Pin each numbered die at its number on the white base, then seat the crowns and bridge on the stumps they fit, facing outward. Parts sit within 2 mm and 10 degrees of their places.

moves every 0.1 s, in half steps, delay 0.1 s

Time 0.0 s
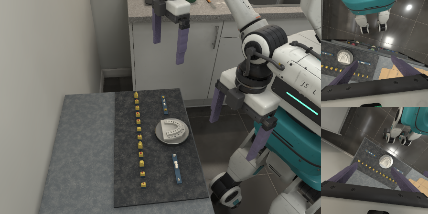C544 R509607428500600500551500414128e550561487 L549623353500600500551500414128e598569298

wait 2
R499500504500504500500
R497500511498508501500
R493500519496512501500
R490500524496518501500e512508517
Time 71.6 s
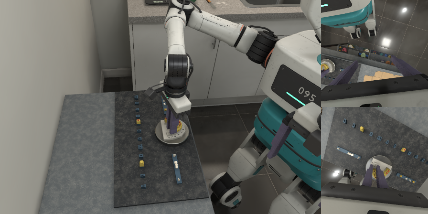C544 R514664394500600500460500592013e520592468 L580623325500600500551500414128e628575271

hold
R500506500
R500510500
R500510500
R500508500501500502510
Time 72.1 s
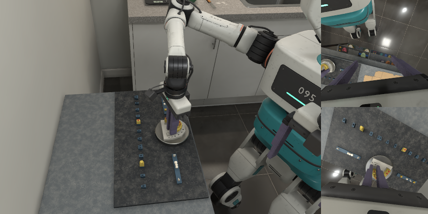C544 R514665394500600500460500592013e520592468 L580623325500600500551500414128e628575271

R500504500501500502506
R500504500500500500500
hold
R500500500
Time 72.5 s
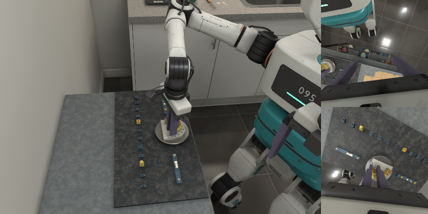C544 R514666394500600501461499592023e519592468 L580623325500600500551500414128e628575271

R500484500
R498470499500496500503
R489462485500482500500
R476462470500464500500
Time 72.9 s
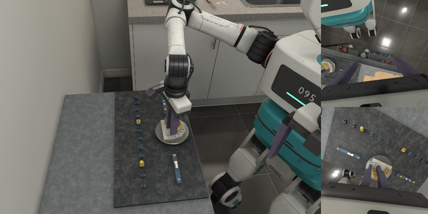C544 R513661392500600500455500589019e519591467 L580623325500600500551500414128e628575271

R463476453500448500500
R453494441500438500500
R449500436500432500500e486496431
R449502436500430500500
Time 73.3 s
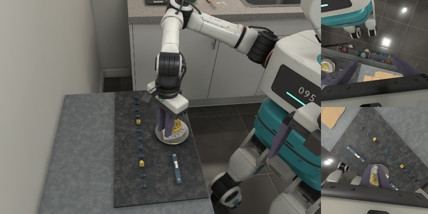C544 R505658382500600500425500566022e516589454 L580623325500600500551500414128e628575271

R449504436498432501500
R450512438498432501500
R454526443498432501500
R463540453499438502500
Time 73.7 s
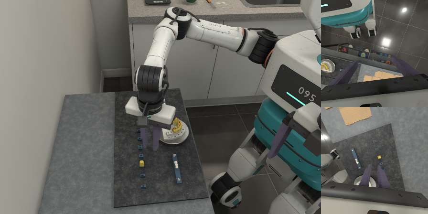C544 R493660367501600500401501513022e514593439 L580623325500600500551500414128e628575271

R477542471499454502500
R488534487499470502500
R495520497500484500500
R500508500500496500500
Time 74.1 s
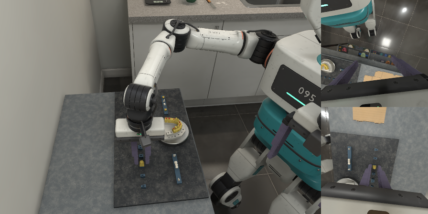C544 R490667363500600500401500489022e514597434 L580623325500600500551500414128e628575271

hold
R500498500
hold
hold
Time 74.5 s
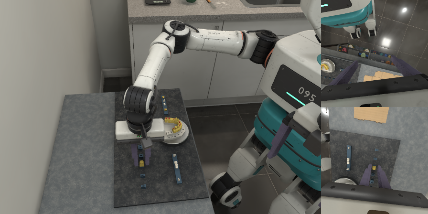C544 R490668363500600500401500488022e514597434 L580623325500600500551500414128e628575271

R500514500
R502526499
R502526499
R501518502
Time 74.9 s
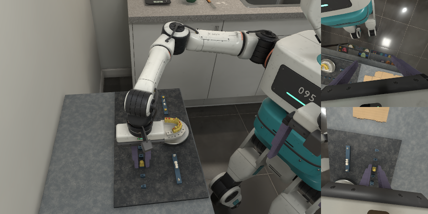C544 R490672363500600500401500488022e514599434 L580623325500600500551500414128e628575271

R500510500
R500504500500500500485
R500502500
hold
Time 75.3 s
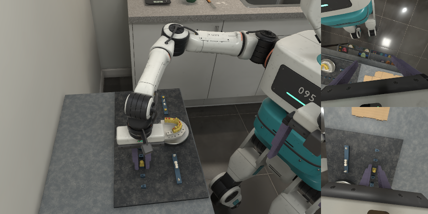C544 R490673363500600500401500488022e514599434 L580623325500600500551500414128e628575271

hold
hold
hold
R500496500
R500484500
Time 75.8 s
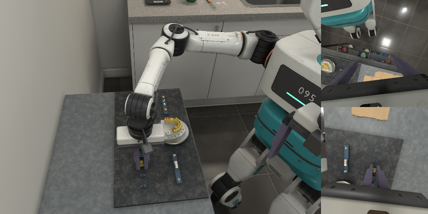C544 R490673363500600500401500488013e514599434 L580623325500600500551500414128e628575271

R500468500500504500500
R507452508500526500500
R515442521500552500500
R526442536500566500500e505464544
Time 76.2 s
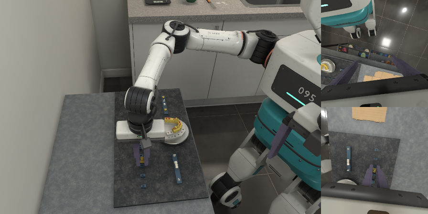C544 R492663365500600500400500508013e514595437 L580623325500600500551500414128e628575271

R536452550500570500500e507464557
R543468558500570500500
R546480563501572498500
R547490567501572498500
